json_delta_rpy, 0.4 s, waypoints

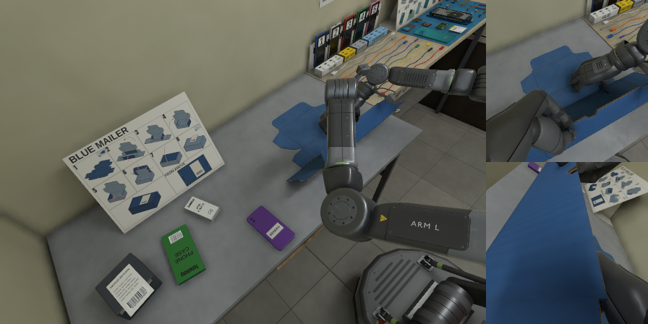R 594 -94 817, 1 0 -100, 36 93 1, 70, tips 15 4 124, 21 89 125, 4 90 125, -12 90 122, -28 91 109. L 512 24 947, -41 -35 -84, -91 10 40, 0, tips 16 -36 123, 20 -48 125, 5 -47 124, -12 -46 121, -28 -49 110. Base. Camera 177 598 1575, 57 -31 -76, -62 -78 -14

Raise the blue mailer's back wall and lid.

{"right": {"position": {"x": -2.5, "y": -0.8, "z": -9.0}, "rotation": {"roll": -0.1, "pitch": 0.5, "yaw": 0.0}, "grip": 0.72, "thumb": {"thumb_x": -0.1, "thumb_y": 3.6, "thumb_z": 0.3}, "index": {"index_x": 0.1, "index_y": 0.1, "index_z": 0.0}, "middle": {"middle_x": -0.7, "middle_y": 3.5, "middle_z": 0.6}, "ring": {"ring_x": 0.0, "ring_y": 0.6, "ring_z": 0.0}, "little": {"little_x": -0.1, "little_y": 0.9, "little_z": -0.4}}, "left": {"position": {"x": -37.3, "y": -0.4, "z": -21.2}, "rotation": {"roll": 0.0, "pitch": -9.8, "yaw": -0.1}, "thumb": {"thumb_x": 2.5, "thumb_y": -27.3, "thumb_z": -12.3}, "index": {"index_x": -1.0, "index_y": 18.5, "index_z": -9.1}, "middle": {"middle_x": -0.7, "middle_y": 5.2, "middle_z": -3.1}, "ring": {"ring_x": 0.0, "ring_y": 1.6, "ring_z": -1.0}, "little": {"little_x": 0.1, "little_y": 0.0, "little_z": 0.0}}, "base": {"forward": 0.0, "left": 0.2, "turn_left": 0.0}}
